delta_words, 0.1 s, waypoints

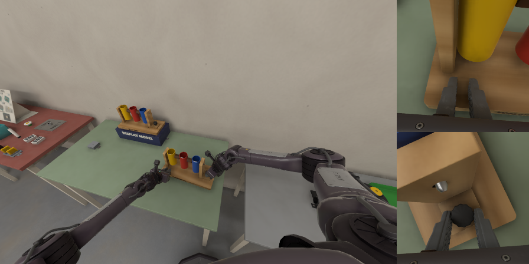R 63 735 431, -30 92 25, 63 0 78, 29. L -195 759 467, 26 63 73, 94 0 -33, 14. Base. Camera 798, 0 68 74, 100 0 0

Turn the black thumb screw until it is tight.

R left 3 up 1 near 2 cw 26 close 6 L left 1 down 6 near 2 tipnear 1 open 1 B500500499
